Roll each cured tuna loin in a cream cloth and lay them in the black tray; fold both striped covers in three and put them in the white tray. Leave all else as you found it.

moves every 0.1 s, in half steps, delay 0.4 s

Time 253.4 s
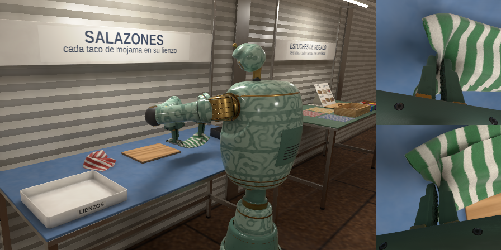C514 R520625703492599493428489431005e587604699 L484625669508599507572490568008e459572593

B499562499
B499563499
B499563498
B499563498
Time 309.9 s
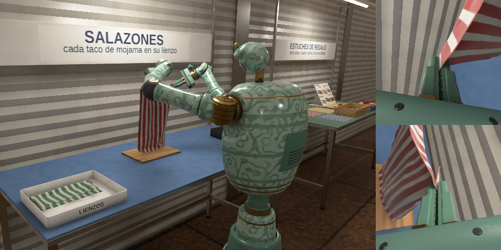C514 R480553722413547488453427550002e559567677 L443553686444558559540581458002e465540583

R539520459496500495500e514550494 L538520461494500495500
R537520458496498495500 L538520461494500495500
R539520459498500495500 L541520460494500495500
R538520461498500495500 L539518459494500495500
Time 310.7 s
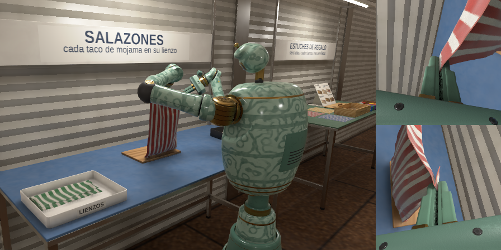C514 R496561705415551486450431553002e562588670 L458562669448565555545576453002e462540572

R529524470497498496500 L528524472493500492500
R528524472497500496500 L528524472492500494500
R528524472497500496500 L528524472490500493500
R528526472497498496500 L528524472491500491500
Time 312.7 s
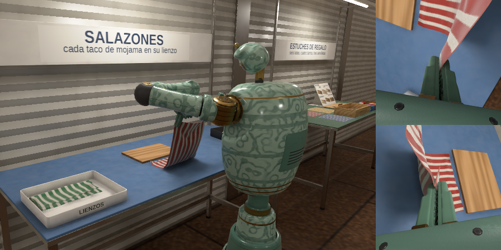C514 R529593671423560478441448562002e592624656 L491593635472591530563541434002e460542562

R532530469493500492500 L532530469489500490500
R527532473493500492500 L527530473489500490500
R520534479490500493500 L522534480489500490500
R512536486491500491500 L514536487493500492500
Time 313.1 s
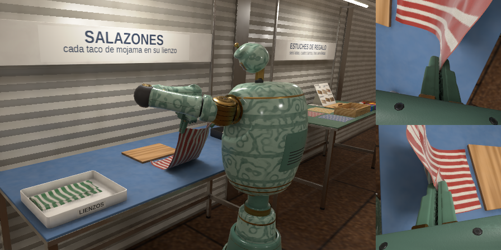C514 R535599664426563475439454565002e599628652 L498600628478595523565532431002e460543562

R508538493494500490500 L507536490494500495500
R507540495495500488500e524504488 L505538494496500495500
R505540496495500488500e526504493 L505540496496500495500
R505542496494502490500e523504490 L505542496496500495500
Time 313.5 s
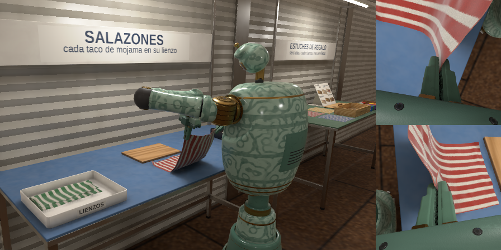C514 R541606658430565471437462567002e607632645 L503607622485598516567522429002e459546563

R505544496494502490500 L505544496496500495500
R505546496495502488500 L504546497494500495500
R504542497494500490500e519502489 L502544496496500495500
R503528499496500494500e515502497 L501528498
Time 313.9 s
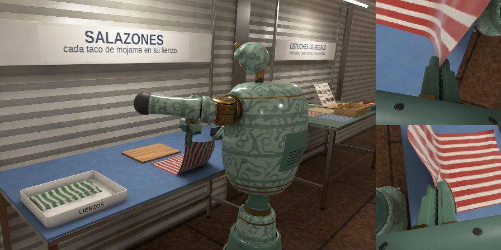C514 R542615657435569468434470569002e611633642 L505616621489599512568516429002e459552564

Re507500499
R501500498
hold
L501500498498500499500
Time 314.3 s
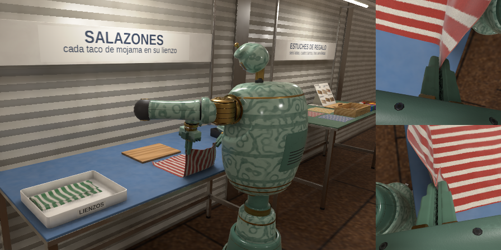C514 R543625656440572465432478570002e615633638 L505626620492599508568511428002e459559565

hold
hold
R501508498495506493500 L504506497498500499500
R501518498492514485500 L505516496497500496500
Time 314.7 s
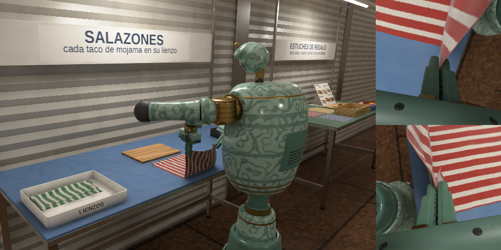C514 R543626656441573465432479571002e616633638 L505627620493599508569511428002e459560564

R499518497491516482500 L505518496496500495500
R499514497491516482500 L502514496494500495500
R497510501491518482500 L500510500495500493500
R495508504492520485500 L497508505493500492500
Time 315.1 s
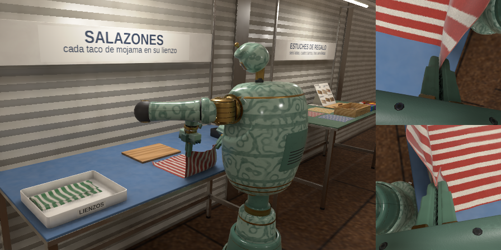C514 R543627656443574465434483573002e616633638 L506628620493600507569509428002e459560565

R491504509492522485500 L492506507493500492500
R487504511493522483500 L487506511493500492500
R484504514491522482500 L486504515492500494500
R482504518490524484500 L485504517492500494500
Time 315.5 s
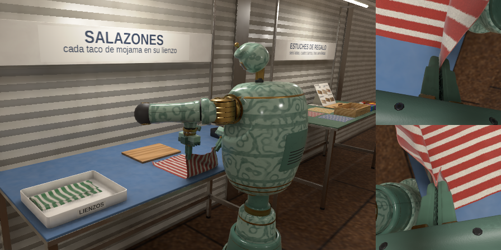C514 R542631656449579467443497582002e615633639 L506631619498600503569503428002e459562565

R484504519492524485500 L485504517493500492500
R483504516493522483500 L483506516493500492500
R484506514493524483500 L484508514492500494500
R485508517495526484500e486494527 L484510514492500494500
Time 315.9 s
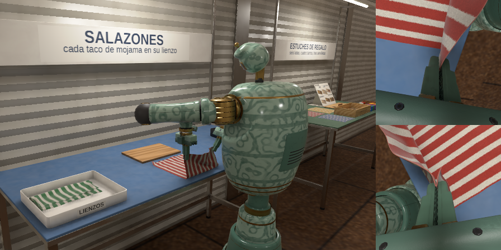C514 R539632658454584470458509590002e611632643 L503632622503600496569495428002e460563566

R485510517496528482500e487494529 L484510514493500492500
R484512519496528482500e484492528 L484512514493500492500
R482512518496528482500e482490522 L484514514492500494500
R483512516493526483500e481488519 L484514514492500494500
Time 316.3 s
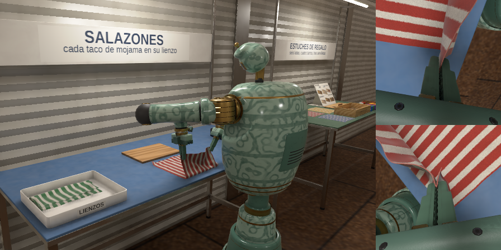C514 R535633662459587473476518595002e607631647 L499634626509599490568487428002e460563568

R484514514493526483500e481488519 L486514515493500492500
R486514515496526482500e481490519 L486514515491500491500
R486514515497526483500e482490518 L486514513493498492500
R486514513499524484500 L487514511493498492500
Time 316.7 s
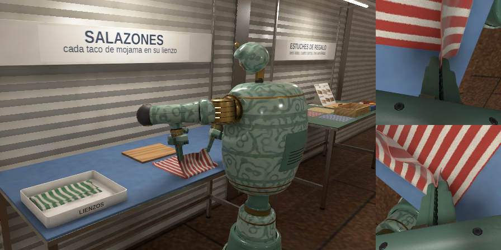C514 R532636666467592478499523597002e603629653 L496637629515598484567479429002e461565571

R486514513499522484500 L488516510492500494500
R486514513501522485500 L488516510492500494500
R489516512501522485500e483488511 L490516511490500493500
R489516512499522484500e482488513 L488518510491500491500
